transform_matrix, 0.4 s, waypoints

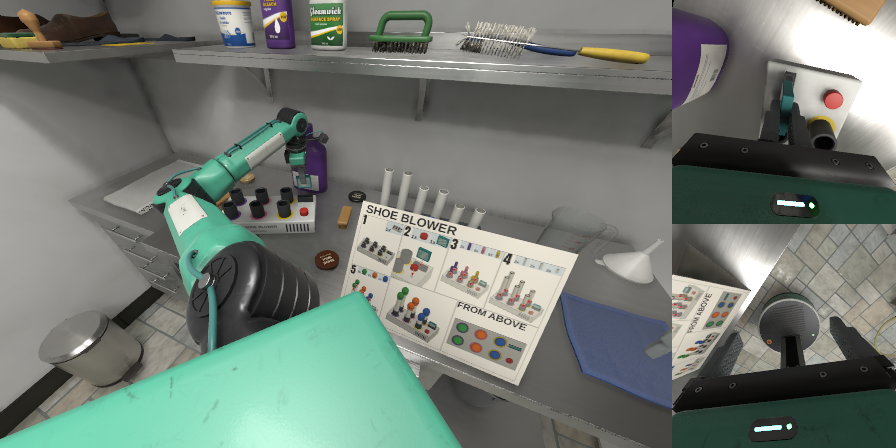R 499 -38 288, 0 0 -100, 0 -100 0, 110. L 304 819 160, 11 9 -99, -38 -91 -13, 11. Base. Head 65 40. Camera 90 80 592, 32 69 -65, 91 -42 0
right matrix: 1.000 0.000 -0.002 0.499 0.000 -1.000 -0.002 -0.038 -0.002 0.002 -1.000 0.288; gripper: 0.110
left matrix: 0.917 -0.384 0.107 0.304 -0.393 -0.915 0.092 0.819 0.063 -0.126 -0.990 0.160; gripper: 0.011
base: 0.000 0.000 0.000
head: 1.133 0.703

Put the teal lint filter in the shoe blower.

right matrix: 1.000 0.000 -0.001 0.500 0.000 -1.000 -0.001 -0.039 -0.001 0.001 -1.000 0.288
left matrix: 0.917 -0.385 0.109 0.305 -0.395 -0.914 0.093 0.819 0.063 -0.128 -0.990 0.137; gripper: 0.000
